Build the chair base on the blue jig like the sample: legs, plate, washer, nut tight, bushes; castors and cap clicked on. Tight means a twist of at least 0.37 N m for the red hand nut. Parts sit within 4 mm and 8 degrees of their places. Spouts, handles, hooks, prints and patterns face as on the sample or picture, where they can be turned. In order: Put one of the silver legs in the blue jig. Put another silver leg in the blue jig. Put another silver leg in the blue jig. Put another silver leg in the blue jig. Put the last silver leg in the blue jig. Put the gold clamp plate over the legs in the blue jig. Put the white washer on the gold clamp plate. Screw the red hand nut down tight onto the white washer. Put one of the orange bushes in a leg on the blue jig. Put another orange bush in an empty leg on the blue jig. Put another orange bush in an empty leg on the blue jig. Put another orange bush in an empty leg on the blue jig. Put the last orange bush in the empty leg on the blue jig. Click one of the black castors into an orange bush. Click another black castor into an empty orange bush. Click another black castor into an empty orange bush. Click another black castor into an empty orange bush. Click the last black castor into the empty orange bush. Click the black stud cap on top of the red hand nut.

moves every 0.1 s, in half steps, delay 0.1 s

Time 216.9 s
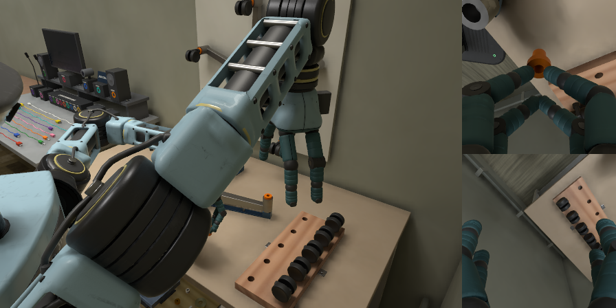C528 R520564358500600500479500598112t519434631i519566631m481566631r481434631e479546305 L480644423512597478592498540008t519512630i519488630m481495630r481505630e399584454

L414508511499490501500e420444463
L445510507499494501500
L472506504t500482491i500528484m500527482r500472481
Lt500484492i500525486m500524484r500475484
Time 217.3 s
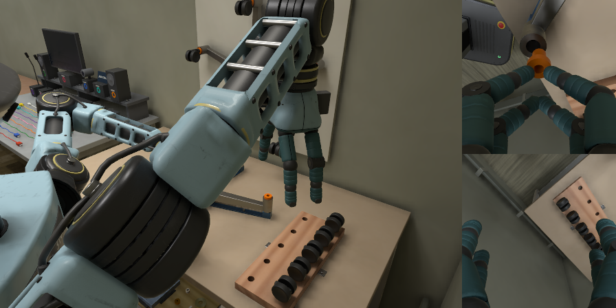C528 R520564358500600500479500598112t519434631i519566631m481566631r481434631e479546304 L463646425513597478589499546008t519512630i519488630m481495630r481505630e383572447

Lt500490496i500516492m500516491r500483491
Lt500492497i500514494m500513493r500486493
hold
L498500496m500514493
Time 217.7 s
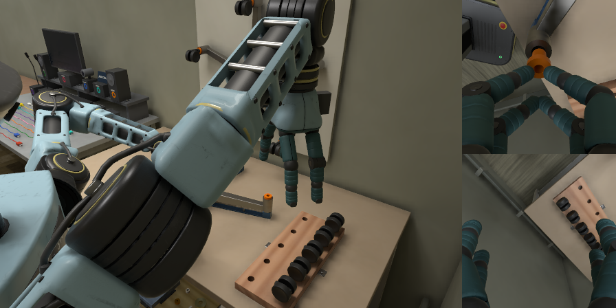C528 R520564358500600500479500598112t519434631i519566631m481566631r481434631e479546304 L463646426513597477588499547008t519512630i519488630m481495630r481505630e382572447

L500504497500500503500
L500508497
L500508497499500504500
hold
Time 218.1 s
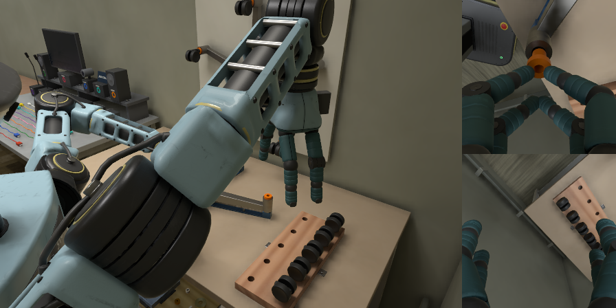C528 R520564358500600500479500598112t519434631i519566631m481566631r481434631e479546304 L463647425511597477588501547008t519512630i519488630m481495630r481505630e383573448

hold
hold
L499500499501500499500
hold
L497504497
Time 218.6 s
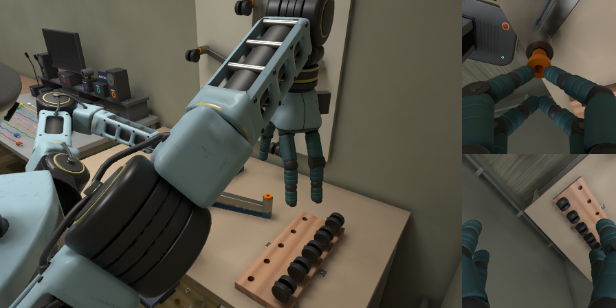C528 R520564358500600500479500598112t519434631i519566631m481566631r481434631e479546304 L463647425511597477588501547008t519512630i519488630m481495630r481505630e384573448

L497506497
hold
hold
Lt500489495i500517492m500518490r500482490
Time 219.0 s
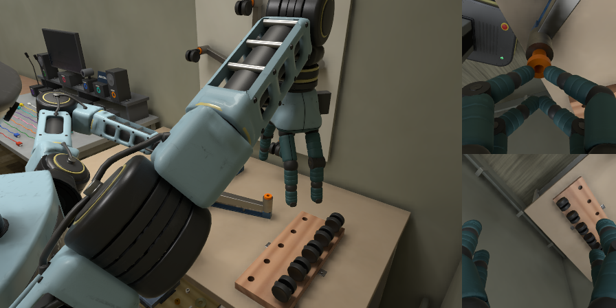C528 R520564358500600500479500598112t519434631i519566631m481566631r481434631e479546304 L463648425511597477589501547008t519512630i519488630m481495630r481505630e384573448

Lt500487494i500520490m500521488r500479488
L500502497t500485493i500524487m500524485r500476485
Lt500483492i500527485m500526483r500473482
L500506497t500480489i500531480m500530478r500469477
L499514499
